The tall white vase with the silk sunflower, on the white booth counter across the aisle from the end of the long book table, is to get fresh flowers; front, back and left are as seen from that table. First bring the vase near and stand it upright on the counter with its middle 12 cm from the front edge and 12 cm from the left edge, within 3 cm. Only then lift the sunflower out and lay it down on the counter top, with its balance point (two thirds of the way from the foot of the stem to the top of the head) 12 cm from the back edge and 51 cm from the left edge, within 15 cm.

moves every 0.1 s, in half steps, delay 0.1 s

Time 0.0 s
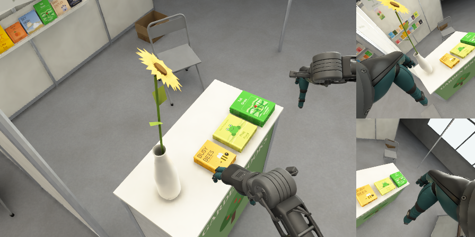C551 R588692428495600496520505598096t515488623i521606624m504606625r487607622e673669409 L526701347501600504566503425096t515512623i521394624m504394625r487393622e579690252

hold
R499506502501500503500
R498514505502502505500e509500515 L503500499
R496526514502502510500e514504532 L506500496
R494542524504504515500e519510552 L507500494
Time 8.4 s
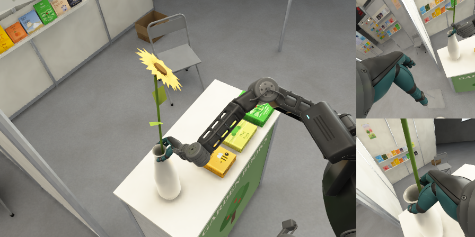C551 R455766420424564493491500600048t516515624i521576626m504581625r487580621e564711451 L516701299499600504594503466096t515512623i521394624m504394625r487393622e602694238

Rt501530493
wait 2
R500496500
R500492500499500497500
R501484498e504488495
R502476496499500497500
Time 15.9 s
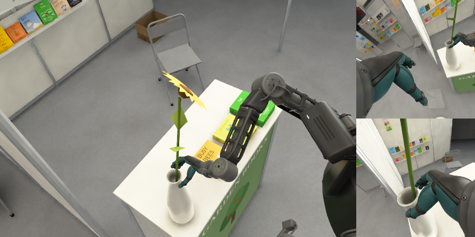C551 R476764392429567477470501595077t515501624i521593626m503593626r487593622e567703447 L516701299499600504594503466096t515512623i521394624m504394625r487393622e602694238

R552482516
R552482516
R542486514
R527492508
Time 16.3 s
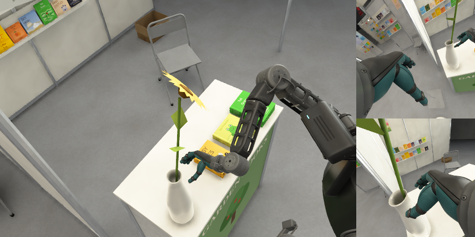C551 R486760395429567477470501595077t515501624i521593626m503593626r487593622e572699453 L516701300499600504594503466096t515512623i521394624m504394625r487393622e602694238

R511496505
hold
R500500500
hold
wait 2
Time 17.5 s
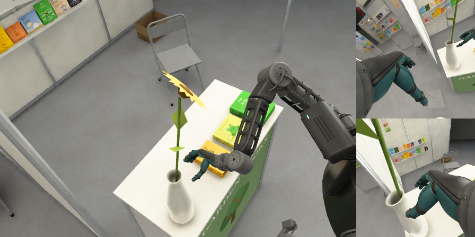C551 R489760396429567477470501595077t515501624i521593626m504593626r487593622e574698455 L516701299499600504594503466096t515512623i521394624m504394625r487393622e602694238

R505482502495504515500t500512500i500490500m500488500r500489500
R507476503492506523500t500511500i500490500m500490500r500494500
R512470503490508528500t500503500i500495500m500495500r500495500
R511466505488510532500t500502500i500494500m500495500r500495500
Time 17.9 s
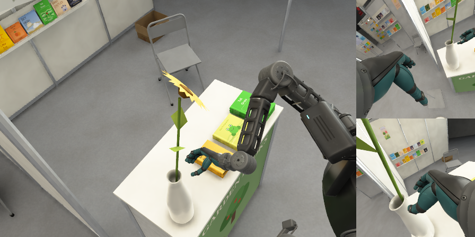C551 R490755397421556477474502596047t515516624i521579626m504577626r487580622e575697456 L516701299499600504594503466096t515512623i521394624m504394625r487393622e602694239

R511464505487510534500t500502500r500496500e506490496
R511464505487510534500t500506499i500494499m500497499
R512464503487510534500t500503500i500499500m500499500
R512466503487510534500
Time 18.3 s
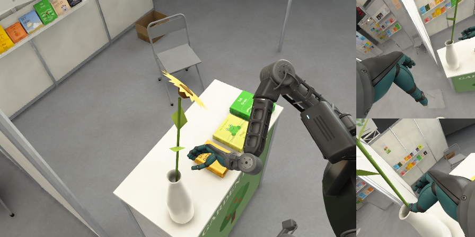C551 R491748397409537479479505598041t515519624i521574626m504574625r487575622e576695456 L516701299499600504594503466096t515512623i521394624m504394625r487393622e602694238

R509464504489510535500i500501500
R509464504489510535500
R510466502487512534500
R510466502487512534500
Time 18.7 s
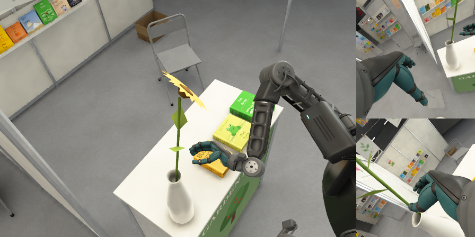C551 R493738399402509484485509599039t515519624i521574625m504574626r487575622e575695454 L516701299499600504594503466096t515512623i521394624m504394625r487393622e602694238

R507464503487510534500e494496480
R507460505488510532500e503484473
R506452507490508528500e512472473
R501446507493506521500e516474483
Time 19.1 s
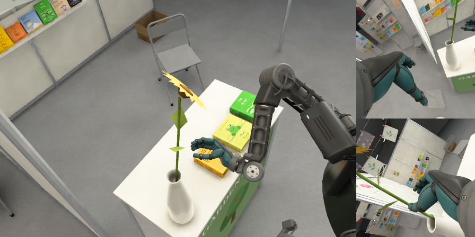C551 R495729400401485492490515598039t515519624i521574625m504574626r487575622e574694450 L516701299499600504594503466096t515512623i521394624m504394625r487393622e602694239

R499440508496504514500
R497444507497502507500
R497454507
R498468505
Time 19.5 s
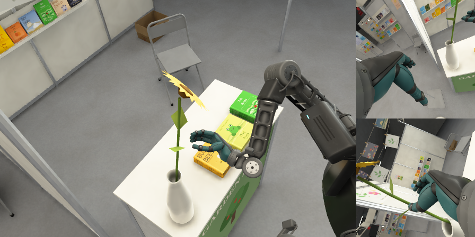C551 R495717401403476495491517598039t515519624i521574625m504574626r487575622e578689449 L516701299499600504594503466096t515512623i521394624m504394625r487393622e602694238

R499484502
hold
hold
hold
R497500501t500512500i500488500m500488500r500487500
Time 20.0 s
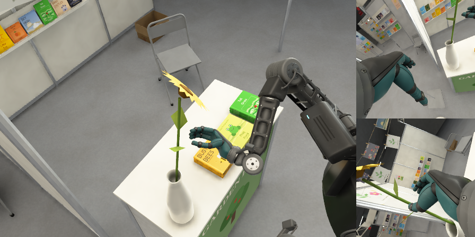C551 R495714402403476495491517598039t515519624i521574625m504574626r487575622e580688450 L516701299499600504594503466096t515512623i521394624m504394625r487393622e602694238

R493500501
R486496498t500503499i500498499m500498499r501493500
R479494497502502501500t501512497i500494498m500496498r501497499
R476494496t500503499i500497499m500498499
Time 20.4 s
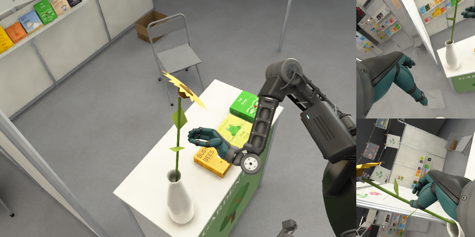C551 R492714402403476495491517598022t515528624i521565625m504566625r487564622e580688449 L516701299499600504594503466096t515512623i521394624m504394625r487393622e602694239

R473494497503500499500t501514497i500489498m500492499r500498500
R470492498t502519493i500487496m500492498
R470492498t502522490i499487495m500492497
R476492496t499494502i500505502m500501501
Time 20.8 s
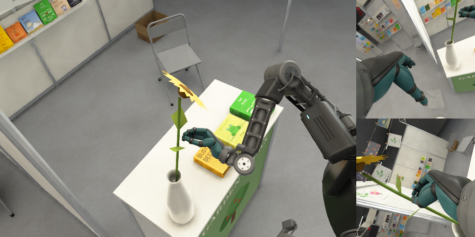C551 R487712401403476495491516598001t516542621i521555623m504559624r488562622e578689447 L516701299499600504594503466096t515512623i521394624m504394625r487393622e602694239

R479494497t499487505i500507503m500505503
R486496498m500506503
R489498500
Rt500497501
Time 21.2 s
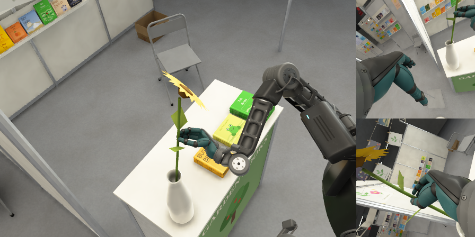C551 R483711401403476495491516598011t515535624i521561625m504561625r488562622e576690446 L516701299499600504594503466096t515512623i521394624m504394625r487393622e602694239

hold
R500500500
hold
Rt500506500i500495500m500495500r500495500
hold
Rt500506500i500495500m500494500r500494500
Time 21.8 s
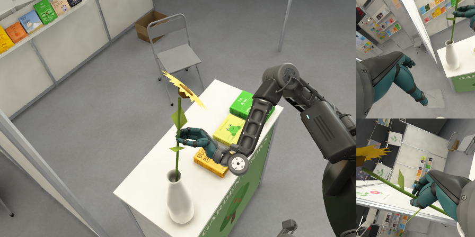C551 R482711401403476495491516598013t515533625i521561626m504561626r488561622e576690446 L516701299499600504594503466096t515512623i521394624m504394625r487393622e602694239

Rt500501500i500496500m500499500r500494500
Rt501510496i500495498m500497498r500498499
Rt502519493i499491496m500496497r500497499
Rt503526490i499489495m500494497r500496498
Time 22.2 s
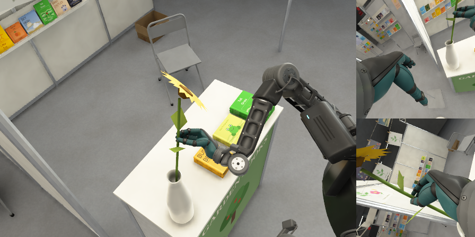C551 R482711401403476495491516598007t515534625i521556626m504557626r487556623e576690446 L516701299499600504594503466096t515512623i521394624m504394625r487393622e602694239

Rt502524490
Rm501493497r501495498
Ri500488495
Rt503522491
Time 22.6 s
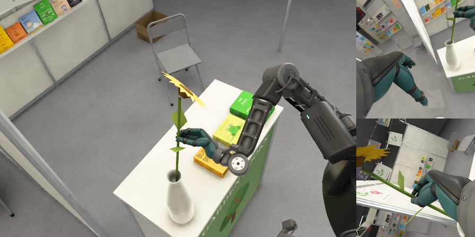C551 R482711401403476495491515598005t515537624i521556625m504557625r487557622e576690446 L516701299499600504594503466096t515512623i521394624m504394625r487393622e602694239

R500498500
R500494500
R500486500
R501472503
